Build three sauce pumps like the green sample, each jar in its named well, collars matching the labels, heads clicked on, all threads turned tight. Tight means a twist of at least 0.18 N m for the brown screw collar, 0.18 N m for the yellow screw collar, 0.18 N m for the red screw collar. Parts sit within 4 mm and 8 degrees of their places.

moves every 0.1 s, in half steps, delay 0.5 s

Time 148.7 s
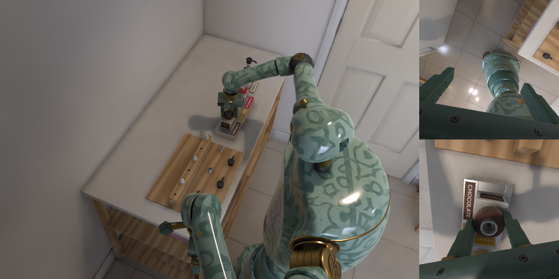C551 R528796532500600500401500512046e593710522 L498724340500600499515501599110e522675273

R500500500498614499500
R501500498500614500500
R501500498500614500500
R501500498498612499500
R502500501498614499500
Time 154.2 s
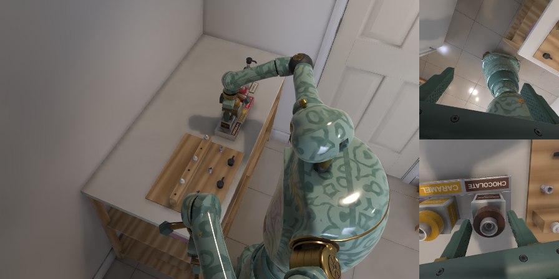C551 R528796532500600500484500401059e593711522 L498724340500600499515501599110e522675273

R500498500500502500481
hold
hold
hold
R501500498500522500500
R501500498500564500493
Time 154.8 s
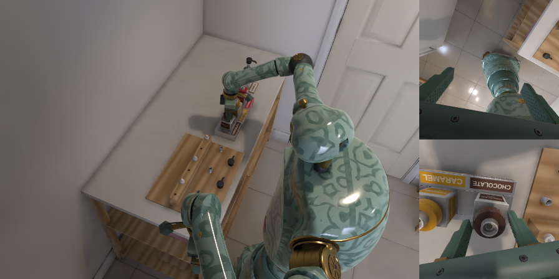C551 R529796532500600500495500400059e593710522 L498724340500600499515501599110e522675273

R500500500500596500504
R500500500500608500500
R500500500500608500500
R500500500500608500500
R500500500500608500500
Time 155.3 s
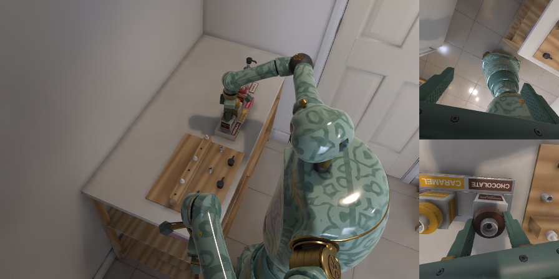C551 R529796532500600500484500401046e593710522 L498724340500600499515501599110e522675273

R500500500500610500500
R500500500500610500500
R500500500500608500500
R502500501500608500500
R502500501500610500500
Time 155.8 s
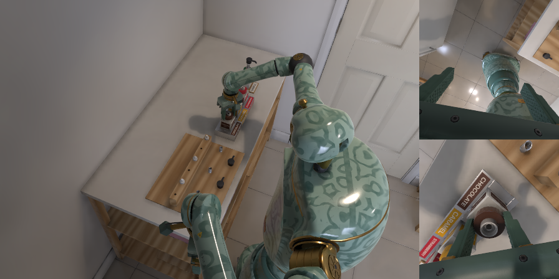C551 R528796531500600500410500456046e593710522 L498724340500600499515501599110e522675273

R502500501500610500500
R502500501498608499500
R502500501498608499500
R501500498500608500500
R501500498500608500500
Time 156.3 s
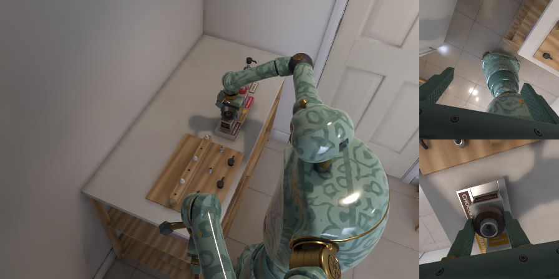C551 R528797531500600500413500550046e593710522 L498724340500600499515501599110e522675273

R501500498498608499500
R502500501498610499500
R500500500498610499500
R501500498500610500500
R501500498500608500500
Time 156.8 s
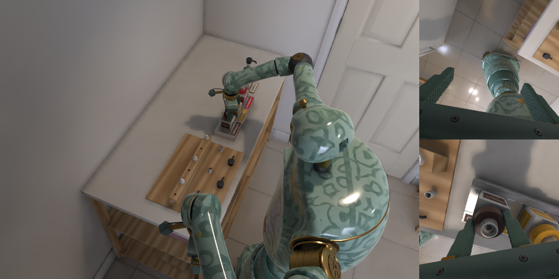C551 R528797531500600500492500600046e593710522 L498724340500600499515501599110e522675273

R501498498498608499500
R500498500498608499500
R501500498500600500500
R501500498500584500500
R503500500500560500500
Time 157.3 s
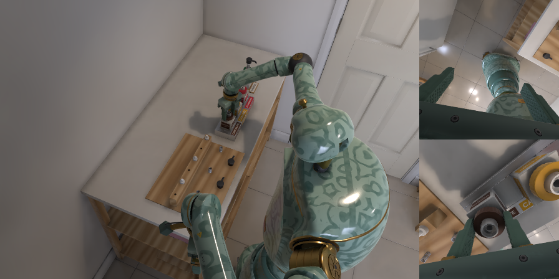C551 R528797531500600501579500562046e592710522 L498724340500600499515501599110e522675273

R502500501500530500500
hold
hold
R502498501500504500515
hold
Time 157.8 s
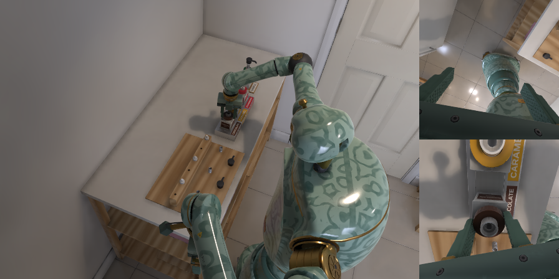C551 R528797531500600500598500483046e592710522 L498724340500600499515501599110e522675273

hold
R500500500
R500500500500494500500
R500500500500454500500
R501496498500416500500
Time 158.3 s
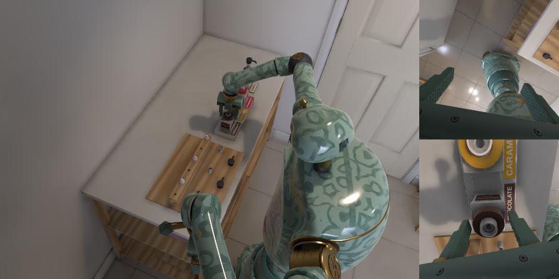C551 R528797532500600500597500476061e592710522 L498724340500600499515501599110e522675273

R501478498500420500500
R500458497500446500500
R500438493500462500500
R503434482500464500500
R502458457500466500500
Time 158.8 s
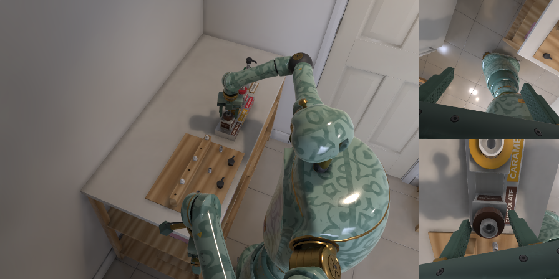C551 R528797532500600500600500495061e592710522 L498724340500600499515501599110e522675273

R503494432500466500500e508494499
R498524422500466500500
R491538424500464500500
R483548428498464499500
R477552431497466500500
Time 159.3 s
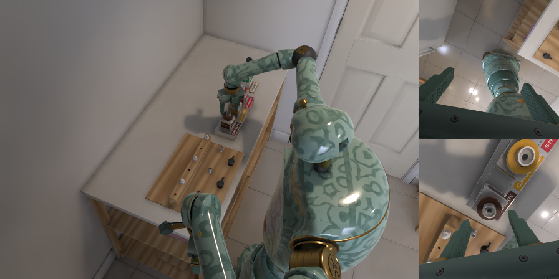C551 R529785529500600501591500541061e594701521 L498724340500600499515501599110e522675273

R472556437499466502500
R472560444500466500500
R476560458500466500500
R484560471500464500500
R491548486502464501500
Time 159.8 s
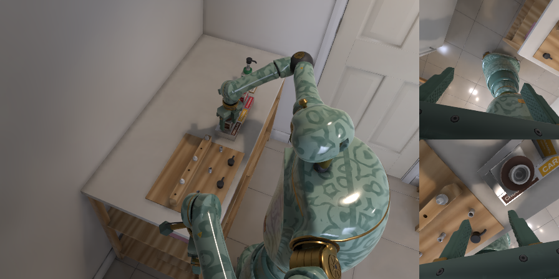C551 R526793510500600500574500567061e593708522 L498724340500600499515501599110e522675273

R496536495502468501500
R501518498500480500500
hold
hold
hold
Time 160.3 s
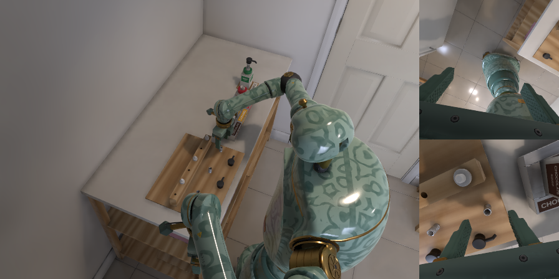C551 R520808499500600500549500587061e587732519 L498724340500600499515501599110e522675273

hold
R500516500500500500470
R499532502
R500534500
R500526500
R502514501
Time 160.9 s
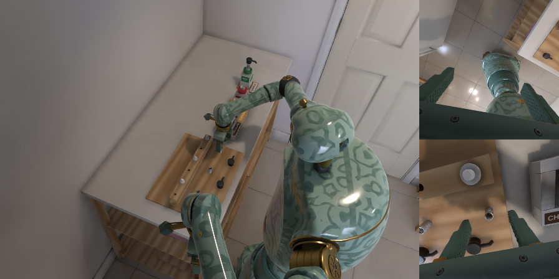C551 R520811498500600500538500592061e586736518 L498724340500600499515501599110e522675273

hold
hold
hold
R501500498500500500481
hold
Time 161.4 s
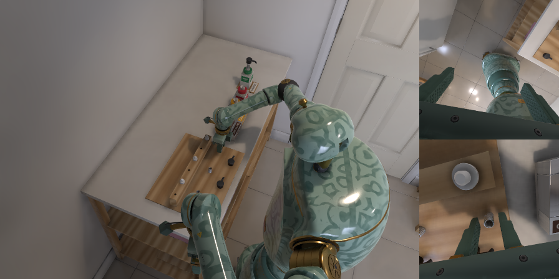C551 R520818499501600500538500592031e586740517 L498724340500600499515501599110e522675273

hold
R500498500
R500484500
R500456500500500500496
R500426500
R500404500
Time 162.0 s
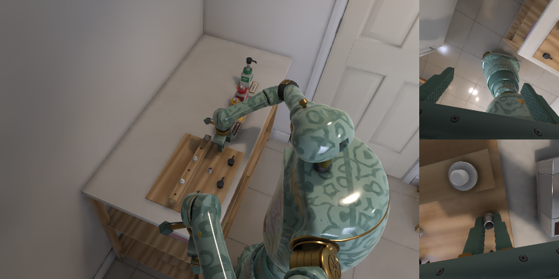C551 R520818498500600500538500592016e586740517 L498724340500600499515501599110e522675273

R500392500
R500388500
R509392512
R525406531500500500500
R542428554
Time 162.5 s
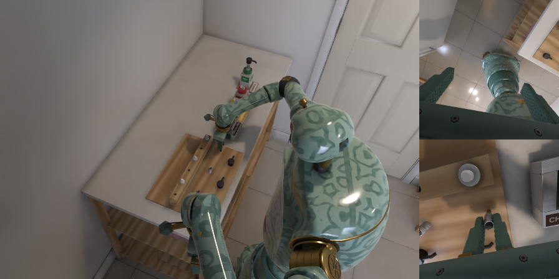C551 R520810498500600500538500592016e586735518 L498724340500600499515501599110e522675273

R557456572
R563478586
R562492595
R556496599
R552498601
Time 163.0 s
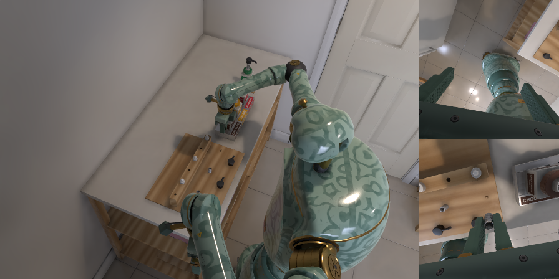C551 R522783501500600501538499592016e590716522 L498724340500600499515501599110e522675273

R547498602e523494492
R540498604
R532500605
R525500608
R516500609502498501500
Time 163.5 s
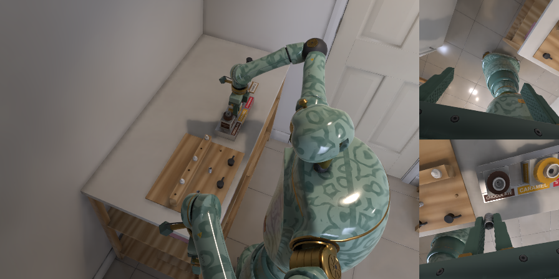C551 R537777523500600500538500592016e601689518 L498724340500600499515501599110e522675273

R510502612
R506510606
R504524600
R503536574
R501546538
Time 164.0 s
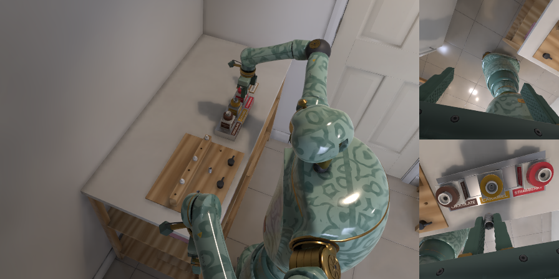C551 R547777550500600499538500592016e603692518 L498724340500600499515501599110e522675273

R499536512
R499518502
R500504500
hold
hold
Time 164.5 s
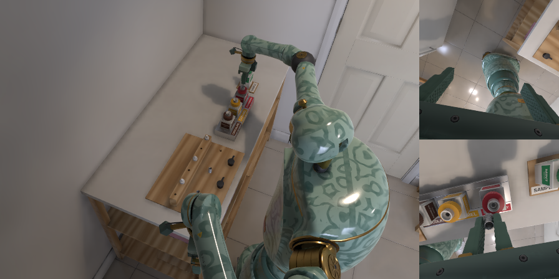C551 R549781576499600499538501593016e593710522 L498724340500600499515501599110e522675273

hold
R497502498
R495506496
R497512498
R498516499
R500512500
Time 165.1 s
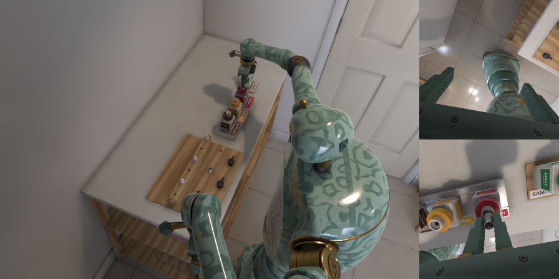C551 R549786578500600500538500593016e591714522 L498724340500600499515501599110e522675273

hold
hold
R500500500500500500515
hold
hold
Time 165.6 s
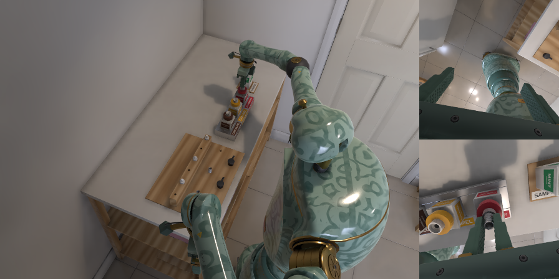C551 R548788577500600500538500593016e591715522 L498724340500600499515501599110e522675273

hold
R501482498
R498454496
R484440478
R462450444
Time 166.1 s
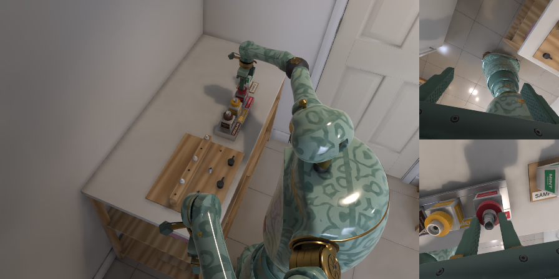C551 R548789578500600500538500593031e590716522 L498724340500600499515501599110e522675273

R443476418
R436502408498500499500
R434520404
R435528402
R439528400
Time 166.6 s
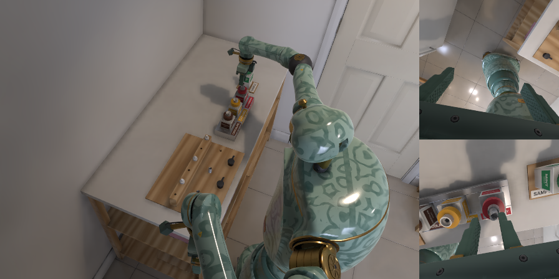C551 R545780575500600501538500593031e593711522 L498724340500600499515501599110e522675273

R443528398
R447528396
R451528394
R457528394
R462528390
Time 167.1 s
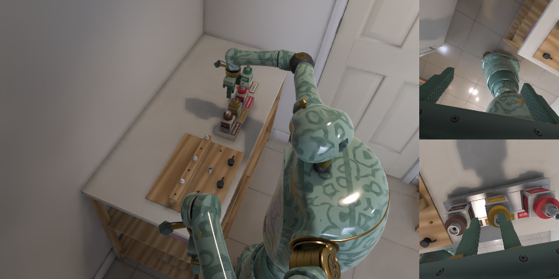C551 R529783551500600501538499593031e593710522 L498724340500600499515501599110e522675273

R468528389
R473528388
R477528386e460546487
R482530387
R484528387
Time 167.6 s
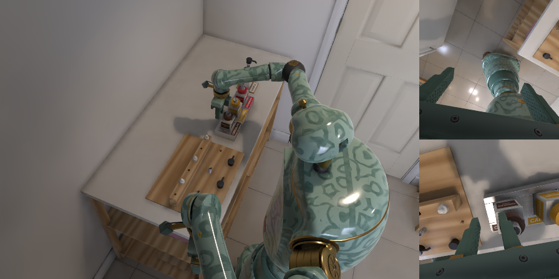C551 R516790524500600501538499593031e588719522 L498724340500600499515501599110e522675273

R490530386498500499500
R492534390
R493540395
R496544418
R498546452
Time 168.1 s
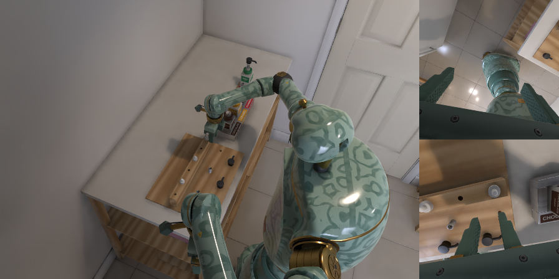C551 R510798494500600501538500593031e578732519 L498724340500600499515501599110e522675273

R501536481
R502518494
hold
hold
hold
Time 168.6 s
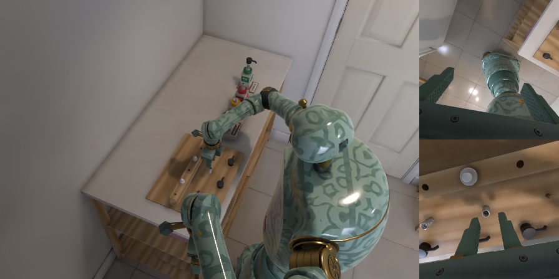C551 R508808469500600500538500592031e567746511 L498724340500600499515501599110e522675273

hold
hold
R500500503
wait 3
R499514502
R498530503
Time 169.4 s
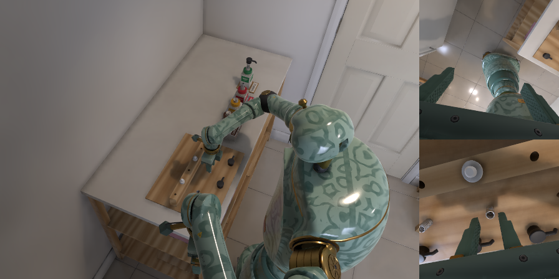C551 R508812468500600500538500593031e566749509 L498724340500600499515501599110e522675273

R499534502
R500524500
R501514498
hold
hold
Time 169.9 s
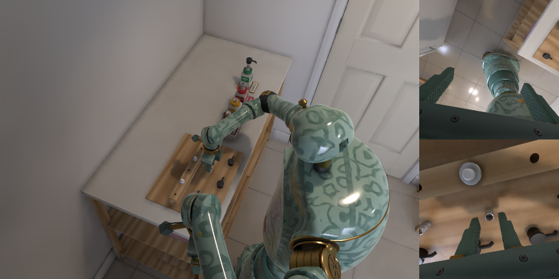C551 R508814468500600500538500593031e566750509 L498724340500600499515501599110e522675273

hold
R502498501502500501481
hold
R500498500500500500500
hold
R500484500
